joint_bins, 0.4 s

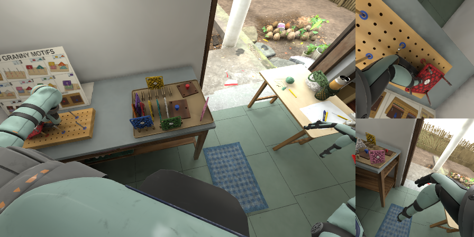R joints 19 22 32 108 110 -138 42, 421 -337 176, -15 40 -91, 94 34 0, 81, tips 13 -10 103, 18 89 104, 3 90 105. L joints -11 61 13 76 67 -109 -46, 174 742 74, -48 81 -34, -11 33 94, 4, tips 13 -30 105, 17 -47 106, 4 -46 106. Torso joints 284. Base. Head 20 54. Camera 102 26 617, 48 20 -85, 34 -94 -3

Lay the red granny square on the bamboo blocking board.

128 128 128 128 128 128 128 255 128 128 128 128 128 128 128 128 128 125 127 147 119 159 137 102 41 128 132 128 128 123 128 128 123 128 128 128 128 128 128 128
